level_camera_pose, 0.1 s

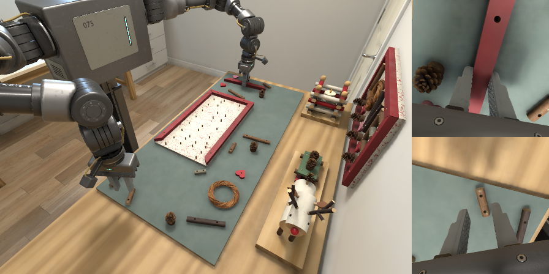R -237 537 375, 0 100 0, -100 0 6, 29. L 213 600 1092, 0 100 0, -46 0 -89, 21. Base. Camera 630, 0 68 74, 100 0 0
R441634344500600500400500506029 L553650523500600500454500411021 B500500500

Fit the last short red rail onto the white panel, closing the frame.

L553644522500600500454500411000
